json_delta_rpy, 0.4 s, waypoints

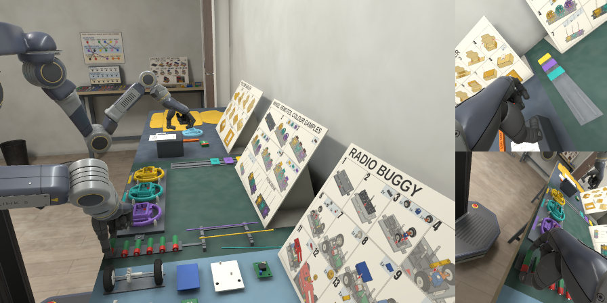R 322 -269 31, 0 0 -100, 3 100 0, 29, tips 15 17 124, 15 77 125, 6 45 63, -10 43 56, -22 41 51. L 506 332 123, 0 0 -100, -100 1 0, 24, tips 16 -20 106, 16 -74 107, 6 -44 74, -10 -40 66, -22 -39 60. Base. Camera 492 -911 473, 15 93 -34, 99 -17 -2

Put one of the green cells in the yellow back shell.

{"right": {"position": {"x": 4.2, "y": 38.6, "z": 36.5}, "grip": 0.15, "thumb": {"thumb_x": 0.9, "thumb_y": 14.5, "thumb_z": -2.1}, "index": {"index_x": 1.5, "index_y": -14.7, "index_z": -2.3}, "middle": {"middle_x": 0.0, "middle_y": -0.7, "middle_z": -0.3}, "ring": {"ring_x": -0.1, "ring_y": 0.3, "ring_z": -0.2}, "little": {"little_x": 0.6, "little_y": -0.9, "little_z": 0.7}}, "left": {"position": {"x": -0.2, "y": 0.2, "z": -0.1}, "rotation": {"roll": 0.5, "pitch": -0.2, "yaw": 0.1}, "thumb": {"thumb_x": 0.0, "thumb_y": 0.1, "thumb_z": 0.0}, "index": {"index_x": -0.1, "index_y": 0.0, "index_z": -0.1}, "middle": {"middle_x": 0.0, "middle_y": 0.0, "middle_z": 0.1}, "ring": {"ring_x": 0.0, "ring_y": -0.1, "ring_z": -0.6}, "little": {"little_x": 0.1, "little_y": 0.1, "little_z": 0.0}}, "base": {"forward": 0.2, "left": -0.2, "turn_left": 0.0}}
